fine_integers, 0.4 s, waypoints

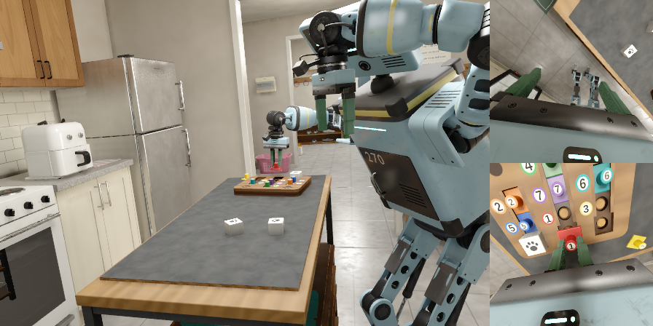R 283 -570 954, 6 -5 -100, 78 -62 7, 21. L 421 264 1188, 0 0 -100, 0 -100 0, 110. Base. Camera 814 999 1275, -23 -96 -18, -96 25 -10
28263,-56993,95429,27711,13314,512,2067,42144,26396,118778,31410,22,7,11000,0,0,0

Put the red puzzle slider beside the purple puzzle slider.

27744,-57222,91819,27804,13332,476,1406,42127,26368,118790,31412,21,10,11000,0,0,0
